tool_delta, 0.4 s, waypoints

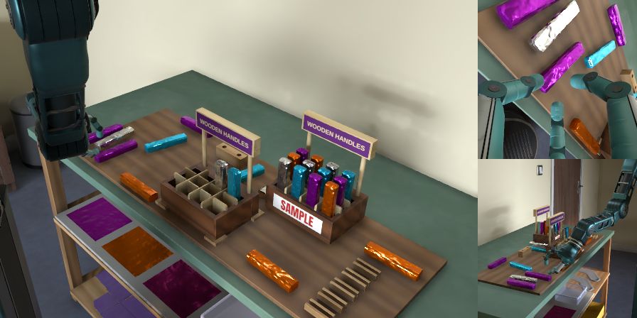R -392 754 1228, 51 72 47, 85 -35 -39, 40, tips 0 -28 152, 24 14 152, -25 14 152. Base. Camera 834, 1 55 84, 100 -2 0

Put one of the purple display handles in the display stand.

R483493542499499501505t500497500i503502500m498501500 B500500500
